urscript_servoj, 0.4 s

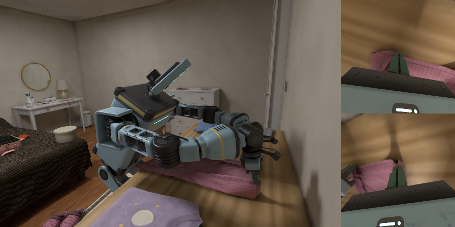R joints 118 24 -80 64 -94 83 -142, 679 -154 878, 14 18 -97, 3 -98 -18, 2. L joints 118 -3 -90 41 71 -86 45, 696 59 829, 21 19 -96, 4 -98 -19, 2. Torso joints 333. Base. Camera 679 -903 1333, -43 87 -24, 90 43 -4
servoj([2.0669, 0.4169, -1.3906, 1.1093, -1.6445, 1.4561, -2.4739]) # right
rq_move(250) # right
servoj([2.0675, -0.0449, -1.5701, 0.7070, 1.2369, -1.5033, 0.7920]) # left
rq_move(250) # left
set_torso([0.333])
set_base([0.000, 0.000, 0.0000])

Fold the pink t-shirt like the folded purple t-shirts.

servoj([2.0572, 0.4344, -1.3769, 1.1144, -1.6279, 1.4456, -2.4898]) # right
rq_move(255) # right
servoj([2.0401, -0.0964, -1.5839, 0.6331, 1.2135, -1.4857, 0.7835]) # left
rq_move(244) # left
set_base([0.000, 0.000, -0.0001])
